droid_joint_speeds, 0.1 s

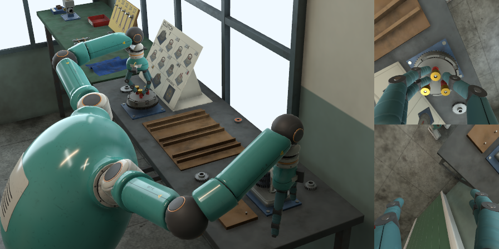R joints 156 108 -98 93 107 -114 -31, 430 -475 225, 1 1 -100, 65 76 1, 126, tips 0 -75 146, 12 74 147, -12 74 147. L joints 129 130 -93 97 -78 97 148, 342 604 106, 1 0 -100, -90 44 -1, 22, tips 0 20 145, 12 -19 147, -12 -19 146. Torso joints 327. Base. Camera -112 -1413 1070, 27 83 -49, 94 -33 -4

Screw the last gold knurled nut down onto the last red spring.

[0.00, 0.00, 0.00, 0.00, 0.00, 0.00, 0.00, 0.00, 0.000, 0.000, 0.000, 0.000, 0.000, 0.000, 0.000, 0.000, 0.000, 0.02, 0.04, -0.02, 0.00, -0.01, -0.06, 0.27, 0.83, 0.000, 0.000, 0.000, 0.000, 0.000, 0.000, 0.000, 0.000, 0.000, 0.000, 0.000, 0.000, 0.00]
